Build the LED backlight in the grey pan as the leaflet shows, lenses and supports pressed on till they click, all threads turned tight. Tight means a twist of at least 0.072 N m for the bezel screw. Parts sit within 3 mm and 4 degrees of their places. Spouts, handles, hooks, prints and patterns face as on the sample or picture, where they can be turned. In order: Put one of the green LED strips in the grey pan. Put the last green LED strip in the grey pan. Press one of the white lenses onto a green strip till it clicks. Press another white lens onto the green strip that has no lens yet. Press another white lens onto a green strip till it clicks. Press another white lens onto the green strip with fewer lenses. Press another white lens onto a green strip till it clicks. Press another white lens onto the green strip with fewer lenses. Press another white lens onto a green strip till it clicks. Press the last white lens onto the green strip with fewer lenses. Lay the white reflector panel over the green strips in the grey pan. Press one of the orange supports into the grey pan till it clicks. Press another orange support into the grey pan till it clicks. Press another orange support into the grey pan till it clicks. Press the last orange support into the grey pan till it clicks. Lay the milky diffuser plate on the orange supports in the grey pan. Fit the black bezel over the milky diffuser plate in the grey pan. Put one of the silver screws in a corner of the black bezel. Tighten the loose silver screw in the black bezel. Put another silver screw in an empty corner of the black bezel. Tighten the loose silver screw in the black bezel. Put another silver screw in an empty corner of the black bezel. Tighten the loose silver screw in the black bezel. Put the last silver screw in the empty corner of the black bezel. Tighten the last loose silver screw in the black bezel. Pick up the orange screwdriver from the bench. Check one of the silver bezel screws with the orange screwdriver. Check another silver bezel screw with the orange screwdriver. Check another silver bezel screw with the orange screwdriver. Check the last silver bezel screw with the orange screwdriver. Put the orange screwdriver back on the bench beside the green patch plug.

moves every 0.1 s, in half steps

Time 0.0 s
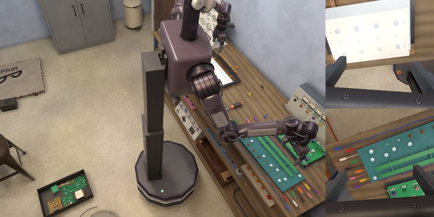C551 R666794411500600500480500598110e580759422 L601789620500600500520500402110e542671614

R499498498 L498498497
hold
R501498492496496498500
R506498485490492497500
R511496479485486497500
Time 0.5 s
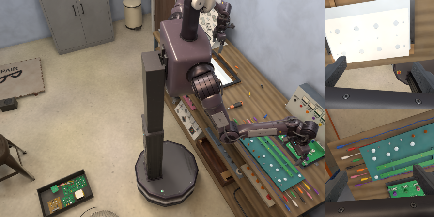C551 R667794410501600496477504597110e581759421 L601789620500600500520500402110e542671614

R518494471479480496500
R526492465474474495500
R532490463468468494500
R536490462465464494500
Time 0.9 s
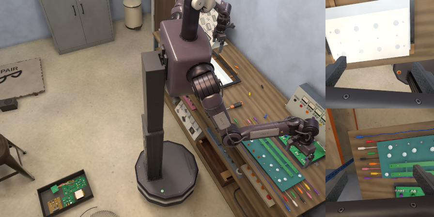C551 R673792403506597477459524588110e582757415 L601789620500600500520500402110e542671614

R539492465464458495500
R541494468464452495500
R541500474463446498500e498484458
R534508482464442502500e498478451
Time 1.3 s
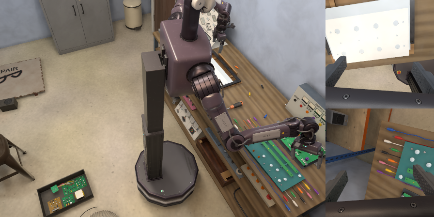C551 R682791396520587456434545560110e582754407 L601789620500600500520500402110e542671614

R526520488465434507500e500472447
R513534490471436515500e501470452
R500546493477436520500e502470456 L497498500
R503546510492434519500e509470466
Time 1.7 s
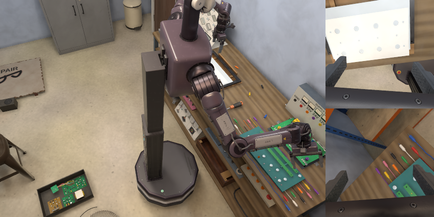C551 R686799394536579450411546509110e581747396 L601789620500600500520500402110e542671614

R521532544512432516500e522474486
R536508570527434512500e532476503
R528492569533444507500e533470497
R499488526529464508500e522454470
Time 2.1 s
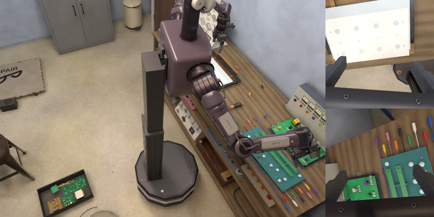C551 R692802406545588483413539472110e586741392 L601789620500600500520500402110e542671614

R464494470520484513500e509438450
R438500432513500517500e499432443
R424504417511510521500e493434448
R413506413511516527500e489440456
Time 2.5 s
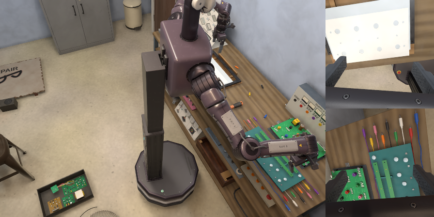C551 R681803395534594495409532473110e584727380 L601789620500600500520500402110e542671614

R407502415509522528500e488442461
R405498419509524528500e486450468
R408494427508524527500e483460475
R416492436505524524500e488468481
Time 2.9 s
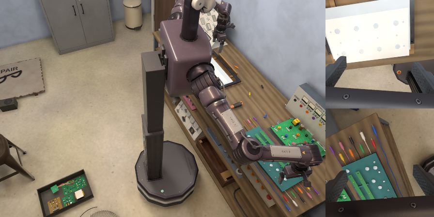C551 R661803378514599498401513491110e580715371 L601789620500600500520500402110e542671614

R427492448505522519500e489474486
R440490458504518515500e491478489
R455492471501514512500e495484494
R473494485500508507500
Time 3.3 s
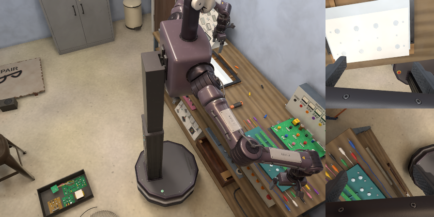C551 R647801368501600499400502506110e576709368 L601789620500600500520500402110e542671614

R486496495
R494498499501502502500
hold
hold
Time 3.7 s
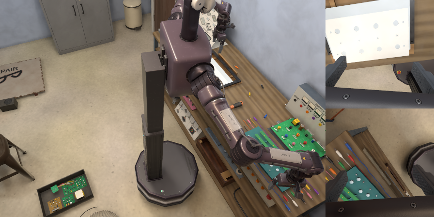C551 R646801367500600500400500508110e576709368 L601789620500600500520500402110e542671614

hold
hold
R497498502
R495498504
R494498502
